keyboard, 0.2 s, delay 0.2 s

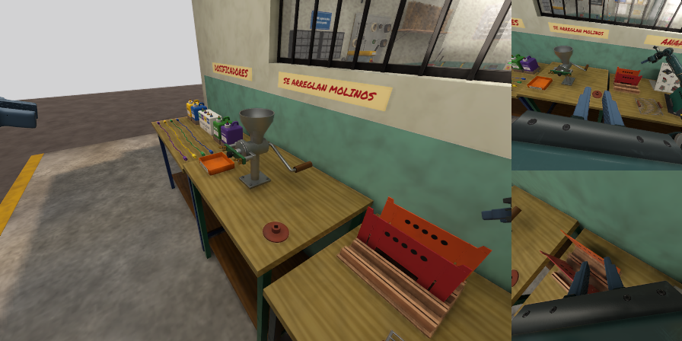R 567 340 356, 9 74 67, 98 4 -18, 27. L -302 75 266, 73 32 60, 59 13 -79, 22. Base. Camera 636, 0 52 86, 100 0 0

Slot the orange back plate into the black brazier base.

R> a5 f13 w19 q7 z3
